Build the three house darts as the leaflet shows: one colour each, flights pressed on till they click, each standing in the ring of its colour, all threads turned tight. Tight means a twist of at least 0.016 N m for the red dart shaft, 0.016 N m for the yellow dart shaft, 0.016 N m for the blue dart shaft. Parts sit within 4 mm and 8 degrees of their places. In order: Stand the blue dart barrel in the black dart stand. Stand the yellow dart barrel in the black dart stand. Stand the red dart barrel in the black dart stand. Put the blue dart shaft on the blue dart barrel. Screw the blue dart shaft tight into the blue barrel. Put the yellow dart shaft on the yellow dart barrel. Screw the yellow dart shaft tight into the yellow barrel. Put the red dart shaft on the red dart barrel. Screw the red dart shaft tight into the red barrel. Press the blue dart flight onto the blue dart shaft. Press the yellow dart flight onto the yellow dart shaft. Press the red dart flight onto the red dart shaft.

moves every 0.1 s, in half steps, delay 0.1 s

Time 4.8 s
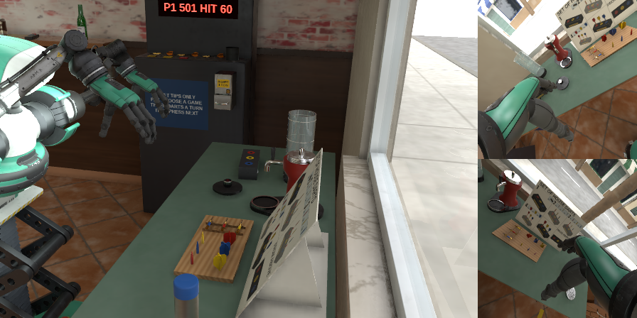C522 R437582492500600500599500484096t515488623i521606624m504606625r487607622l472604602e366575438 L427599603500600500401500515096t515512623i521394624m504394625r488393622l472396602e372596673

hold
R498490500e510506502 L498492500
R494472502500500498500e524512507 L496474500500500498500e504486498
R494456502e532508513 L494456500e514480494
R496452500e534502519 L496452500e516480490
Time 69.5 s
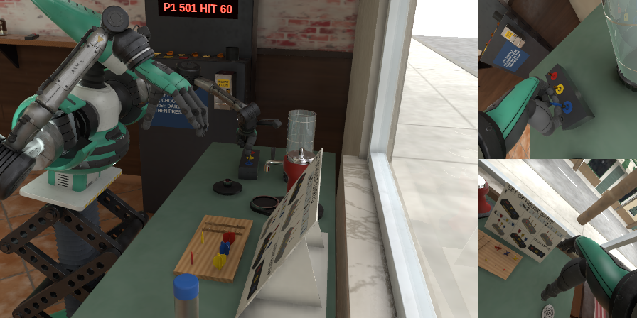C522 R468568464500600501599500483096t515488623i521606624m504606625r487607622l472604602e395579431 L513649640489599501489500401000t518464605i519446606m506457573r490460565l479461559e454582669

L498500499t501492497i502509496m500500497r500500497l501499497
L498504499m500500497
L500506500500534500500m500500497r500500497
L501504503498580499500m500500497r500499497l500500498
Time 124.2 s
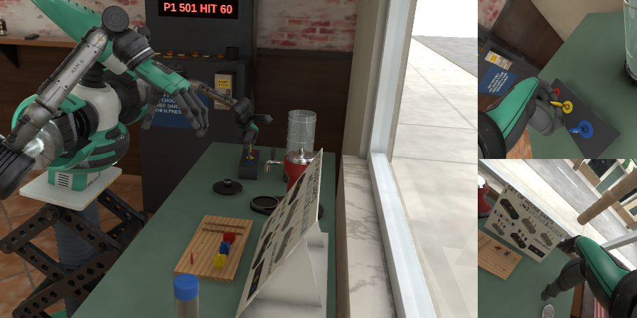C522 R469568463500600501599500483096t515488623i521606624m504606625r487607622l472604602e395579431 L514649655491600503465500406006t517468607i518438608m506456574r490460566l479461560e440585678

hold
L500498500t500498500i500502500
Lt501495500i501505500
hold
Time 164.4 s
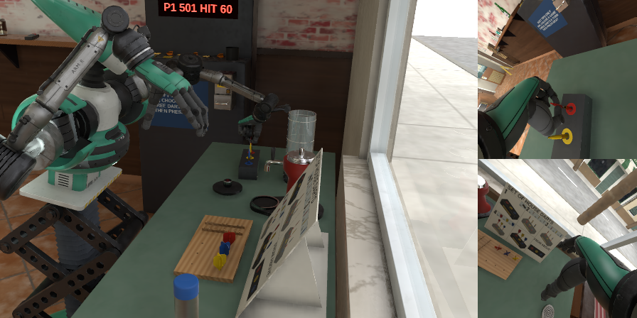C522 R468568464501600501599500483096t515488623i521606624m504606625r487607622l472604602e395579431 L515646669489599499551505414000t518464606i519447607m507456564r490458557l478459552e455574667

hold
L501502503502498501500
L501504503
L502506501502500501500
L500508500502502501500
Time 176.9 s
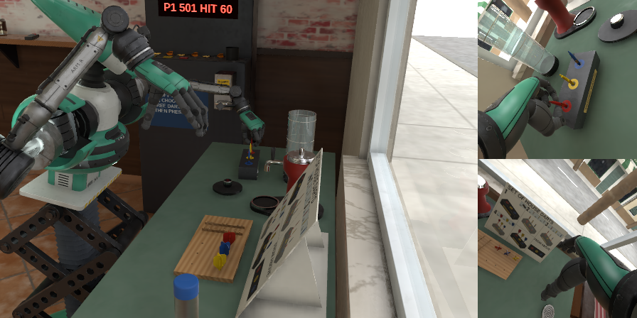C522 R468568464500600501599500483096t515488623i521606624m504606625r487607622l472604602e395578431 L517649671506600508426499567005t518468607i519439608m507456570r490459561l478460555e418590685

L497500501501412498500r500500502l501501504
L498498499501414498500r500500502
L498498499501414498500
L498498499503410499500r500500501
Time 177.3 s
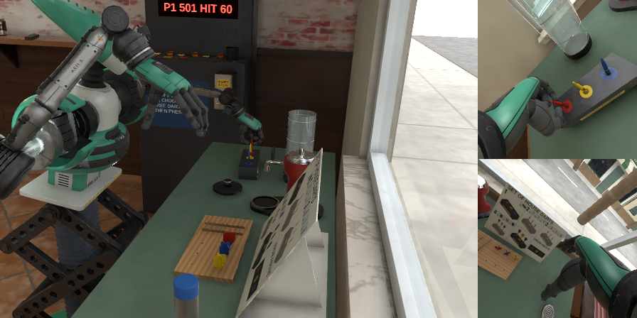C522 R468568464501600501599500483096t515488623i521606624m504606625r487607622l472604602e395578431 L516649671500600510400500508005t518468606i518438608m507457574r490459564l479461559e410591686

L498498499503406499500r500501501
L498498499503396499500
L498500499502388501500r500501501
L499500497502384501500
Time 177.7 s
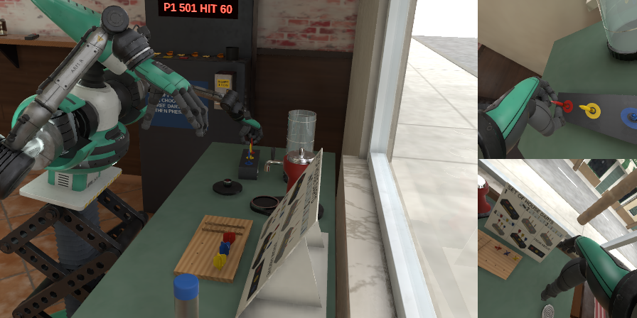C522 R468568464501600501599500483096t515488623i521606624m504606625r487607622l472604602e395578431 L515649671494600507421500438005t518468606i518438608m507457574r490460566l479461559e418589685

L499500496502384501500e607480469
L498500495501384503500
L499494497503384503500
L498500495503384503500
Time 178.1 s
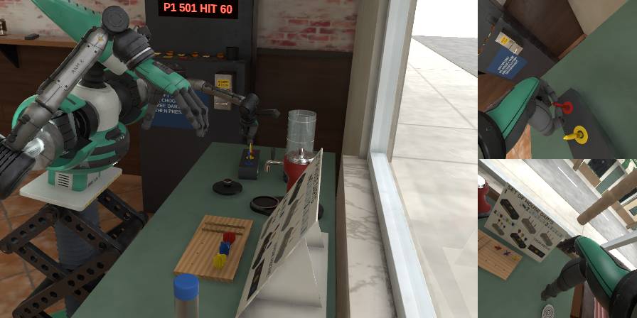C522 R468568464501600501599500483096t515488623i521606624m504606625r487607622l472604602e395578431 L515649670491600500486499401005t518468606i518438608m507457574r490460566l479461559e439586679

L500498494501398503500e568494454
L499498496499442502500
L501496498499482502500
L498500499
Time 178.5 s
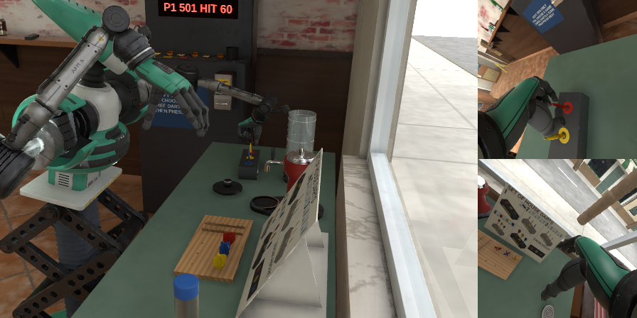C522 R469568464500600501599500483096t515488623i521606624m504606625r487607622l472604602e395578431 L515649669492600494552499415005t518468606i518438608m507457574r490460566l479461559e452584671

hold
Lt500496501i501504500
Li501505500
Lt500496500i501505500
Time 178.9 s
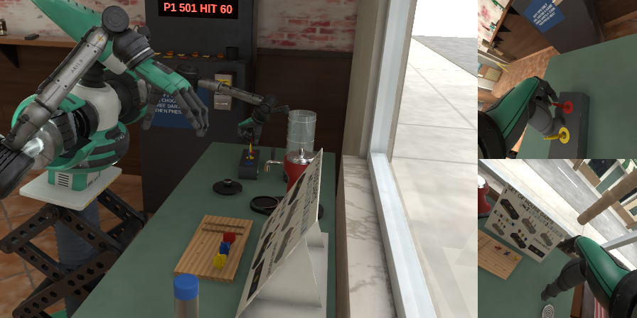C522 R468568464500600501599500483096t515488623i521606624m504606625r487607622l472604602e395578431 L515649669491599494552500415003t518466607i518440608m507457574r490460566l479461559e452585670

Li500505500
Li500505500
Lt500502499i500501499
Lt500498498i501504497m500500499r500500499l500500499
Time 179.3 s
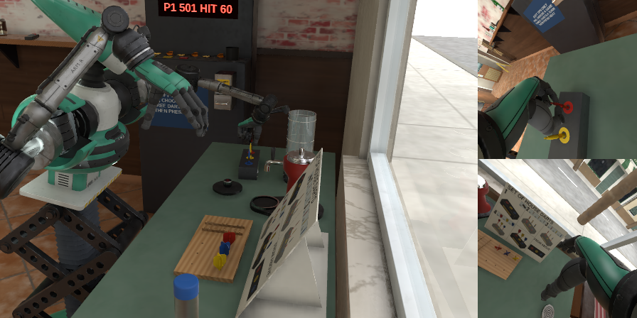C522 R468568464501600501599500483096t515488623i521606624m504606625r487607622l472604602e395578431 L515649669491599494552500415000t518464607i519445609m507457574r490460566l479461559e452585670

Lt501493495i502506495m500500497r500500497l501500497
Lt501491495i502508495
L500502500m500500497r500500497
L500504500500514500500t501491496i501508496m500500497r500500497l501500497
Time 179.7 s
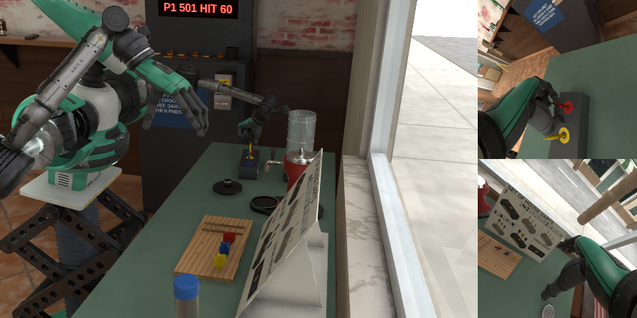C522 R468568464501600501599500483096t515488623i521606624m504606625r487607622l472604602e395578431 L515649669491599494552500415000t518464605i520446607m507457571r490460563l479461557e452585670

L500504500500558500500m500500497
L499502502500596500500m500500497r500500497
L501502504498612499500i499509495m500500497r500499497l500500498
L501504503498616499500
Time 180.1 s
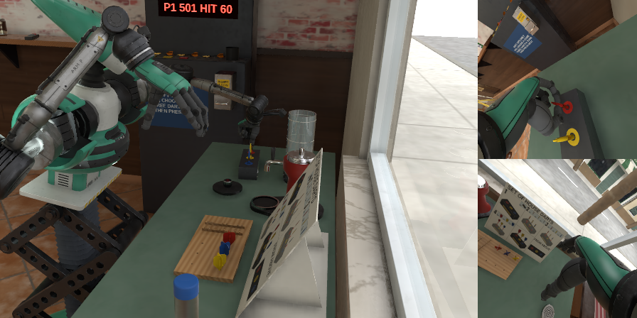C522 R468568463500600501599500483096t515488623i521606624m504606625r487607622l472604602e395578431 L515649670490599499505500400000t517463605i523446607m507456568r490460560l479461554e446585675

L501504503500618500500t502491496m500500497r500499498l500499498
L502504501500618500500
L502504501500618500500t504491496i495509495m500499498r500499498
L500504500500614500500e410520514
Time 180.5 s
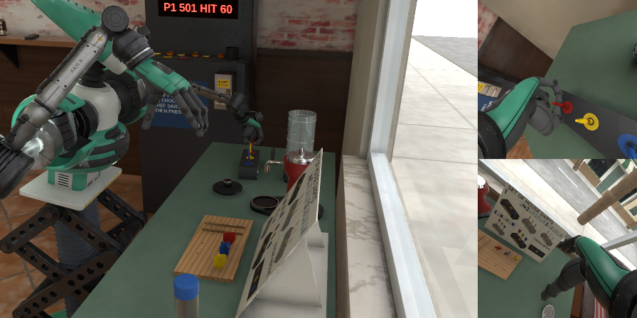C522 R468568464500600501599500483096t515488623i521606624m504606625r487607622l472604602e395578431 L516650671492599508427500432000t516463605i526447607m507456564r490459558l479460552e426588684

L500504500498602499500m500499498r500499499l500499499
L501504498498594499500
L500504500498588499500
L500504500498586499500t504491496i501509495r499499499l500499500
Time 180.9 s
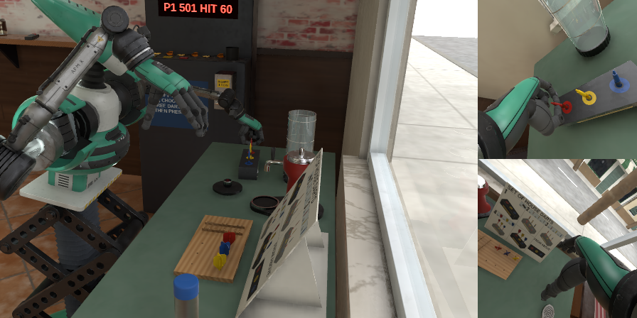C522 R468568464501600501599500483096t515488623i521606624m504606625r487607622l472604602e395579431 L517650671500599511400500500000t518463606i520446608m507455562r490458557l479459551e412590686

L500504500500584500500
L501506498499584502500
L499506497497584501500t503491495i495510492r500499500
L499506497497588501500
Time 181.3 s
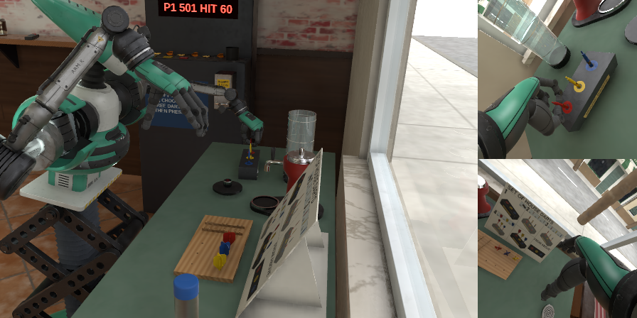C522 R468568464501600501599500483096t515488623i521606624m504606625r487607622l472604602e395579431 L518649670506599509419499559000t518463606i526447608m507455562r490458556l478458551e413590686

L498506499499600502500
L498504499499612502500t504491496i499510494e599482478
L499504497497616501500i500509495
L498504499497616501500
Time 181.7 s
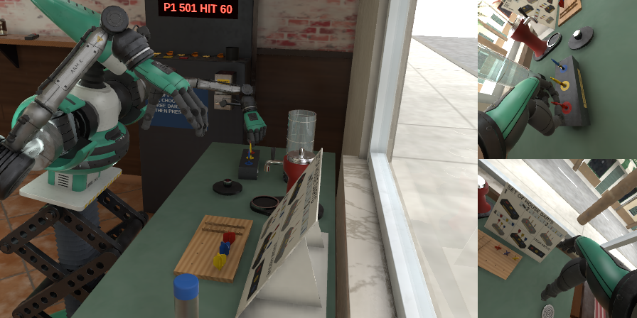C522 R468568463501600501599500483096t515488623i521606624m504606625r487607622l472604602e395578431 L518649669511599502483500599000t519463605i522446608m507455562r490457556l478458551e429588683

L496504499499616502500i499510494
L499504497499616502500i502508496e607498428
L498506499499616502500
L497504501501606503500i500510494
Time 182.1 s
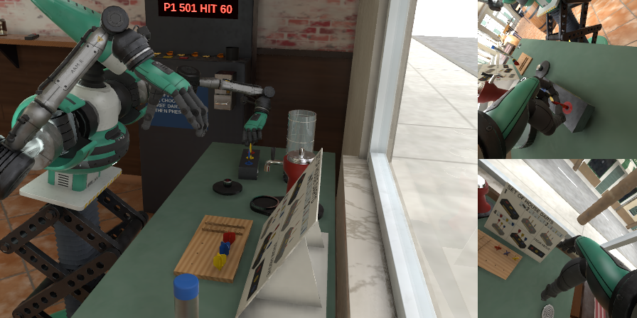C522 R468568463501600501599500483096t515488623i521606624m504606625r487607622l472604602e395578431 L518649668509599493564500577000t521463605i521446608m507455562r490457556l478458551e452586670

L497504501501564503500
hold
Li502509495
hold
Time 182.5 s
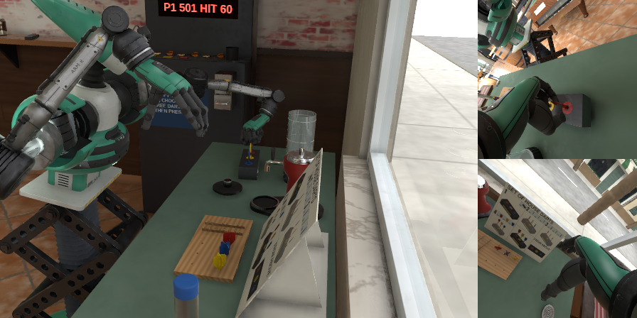C522 R468568463501600501599500483096t515488623i521606624m504606625r487607622l472604602e395578431 L517649668505599490589500546000t521463605i519446608m507455562r490457556l478458551e461587663

Lt500494498i501506497
L502498501t500498499i500502499
L501496503500490500500t500501500i499500500
L501496503501448498500t500502500i499499500
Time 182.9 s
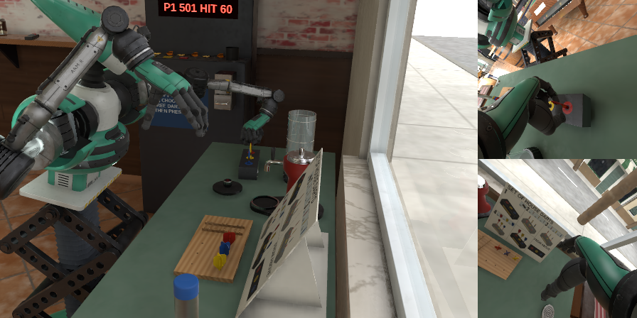C522 R468568463500600501599500483096t515488623i521606624m504606625r487607622l472604602e395578431 L517649668505599491588500547000t521463606i520445608m507455562r490457556l478458551e461587662

L501498503503406499500t500502500i499498499e444492550
L501498503501386498500t500502500i499497499
L499498502501382498500t500504500i499496500
L499496504501384498500t499503500i499495500m500501503r500501502l500501502
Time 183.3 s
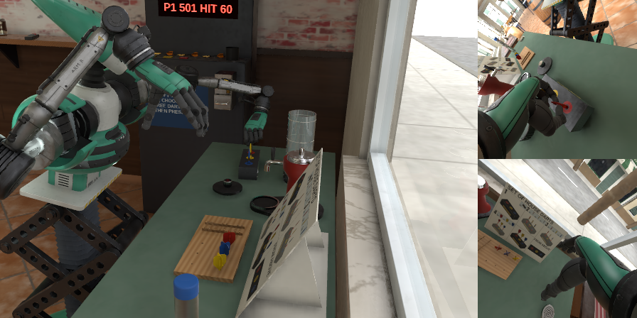C522 R468568464500600501599500483096t515488623i521606624m504606625r487607622l472604602e395578431 L518649669510599497538499592002t521466606i518443607m507455562r490457556l478458551e451586672

L501496504499384497500t498501500m500501506r500503504l501502503
L499498502499382497500r500502506l501502505
L499498502499386496500t498500501i500499500m500500506r500500504l500501503
L499496502499396496500m499500506r500500503e412516515
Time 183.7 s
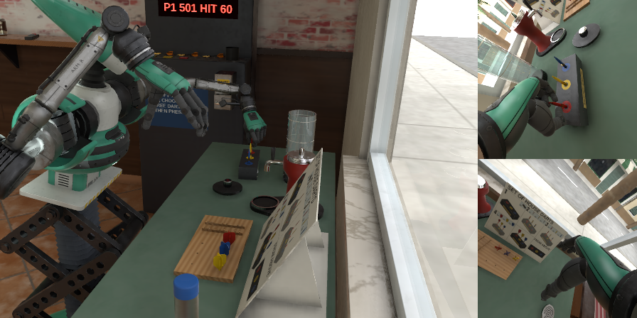C522 R468568464500600501599500483096t515488623i521606624m504606625r487607622l472604602e395578431 L518649670508600505464498593005t519468606i518439608m507456567r490460560l479460554e427588683

L497496501499406496500m499500505r500500502l500500502
L500498500499412496500m500500502r500500502
L500498500501414496500m500500502r500500502e467502503
L498498499501416498500r500500502l500500502
